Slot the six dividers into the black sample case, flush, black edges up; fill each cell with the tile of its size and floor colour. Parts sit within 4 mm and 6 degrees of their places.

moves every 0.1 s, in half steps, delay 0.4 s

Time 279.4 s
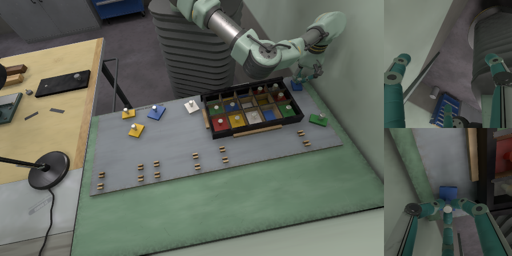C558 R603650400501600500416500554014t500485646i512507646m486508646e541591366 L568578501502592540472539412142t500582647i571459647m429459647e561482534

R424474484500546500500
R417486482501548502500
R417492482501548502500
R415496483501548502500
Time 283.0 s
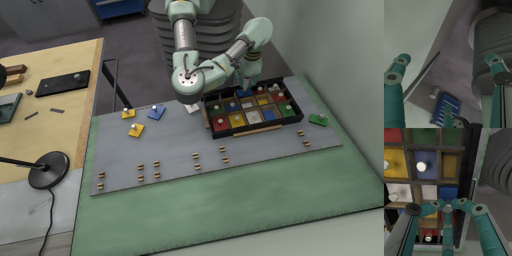C558 R540643387500600500530500595015t500484646i513507646m486508646e485591344 L568578500503592540472539412142t500582647i571459647m429459647e561482534

R499512503
R499512503
R499512503
R498510501
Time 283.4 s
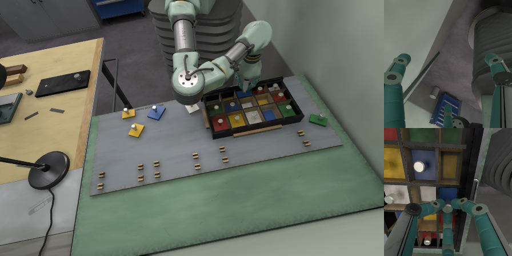C558 R540646387500600500530500595015t500485646i513507647m486508646e485592345 L568578500502592540472539412142t500582647i571459647m429459647e561482534

R498510501
R498506501
R499504503
hold
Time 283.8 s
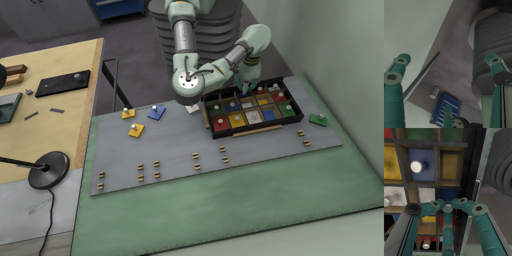C558 R540648387500600500530500595015t500485646i513507647m486508646e484593345 L568578500502592540472539412142t500582647i571459647m429459647e561482534

hold
hold
Rt500507497i491495496m509495496
Rt500503499i497498499m504498499
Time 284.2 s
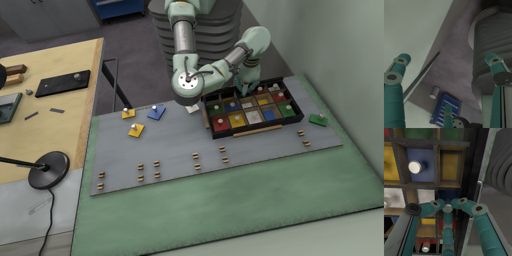C558 R540649387500600500530500595015t500485646i513507647m486508646e484594345 L568578500503592540472539412142t500582647i571459647m429459647e561482534

Rt500499500i501500500m499500500
Rt500498500i502501500m498501500
Rt500497499i503502499m497501499
Rt500497500m497502500
Rm498501500
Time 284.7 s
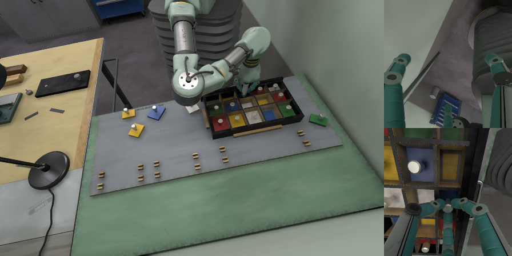C558 R540649387500600500530500595017t500484646i514507647m485509647e484594345 L568578500502592540472539412142t500582647i571459647m429459647e561482534

Ri503502500
R498494501
R508478497500498500500t500498500
R522458490500494500500t500497500i502502500m498501500
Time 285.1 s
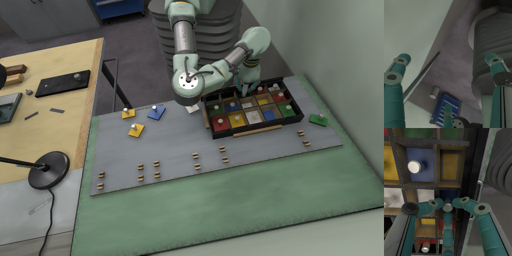C558 R540649387500600500530500595023t500481646i517509646m482510646e484594345 L568578500502592540472539412142t500582647i571459647m429459647e561482534

R555454474500490500500t500497500
R587464460500486500500m498501500
R612478447500484500500m499501500
R623488442500482500500
R626494440499484498500
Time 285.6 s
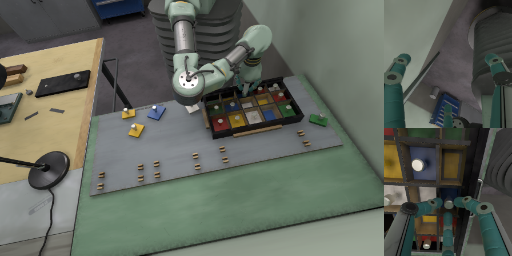C558 R542646385500600500528500596028t500478646i519511646m481510646e487592345 L568578500503592540473539412142t500582647i571459647m429459647e561482534

R625496441499484498500
R625496441499484498500
R626494440499482498500
R626496440499482498500
